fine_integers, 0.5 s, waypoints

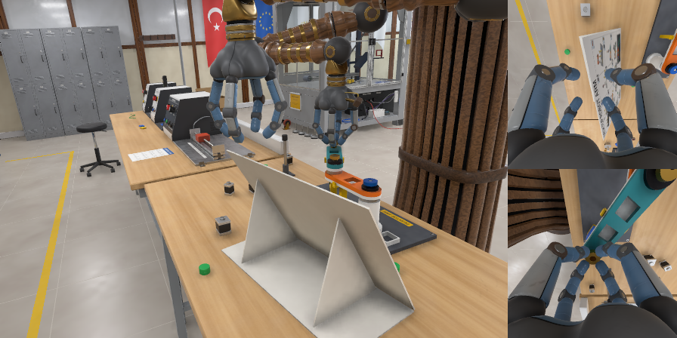R 342 -19 188, -1 -5 -100, 79 -62 2, 24, tips 0 -21 178, 22 0 179, 0 23 178, -22 0 178. L 714 285 328, 0 0 -100, -61 -79 0, 70, tips 0 45 179, 45 0 179, 0 -45 178, -45 0 179. Base. Camera 890 993 491, -24 -91 -33, -96 27 -6
34213,-1889,18752,27918,13535,-399,2403,0,-2055,17799,2177,-8,17858,-28,2308,17825,-2183,-12,17842,71420,28501,32761,29751,-10058,-13,7009,0,4511,17875,4466,-1,17867,-24,-4458,17846,-4458,15,17867,0,0,0

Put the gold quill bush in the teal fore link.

34091,-1979,17868,28175,13654,172,943,0,-1341,17423,1081,-32,17266,-18,1248,17293,-1095,-21,17247,71445,28550,32760,29756,-10059,-20,6998,0,4474,17808,4478,-1,17862,-26,-4467,17840,-4452,15,17862,-3,17,1
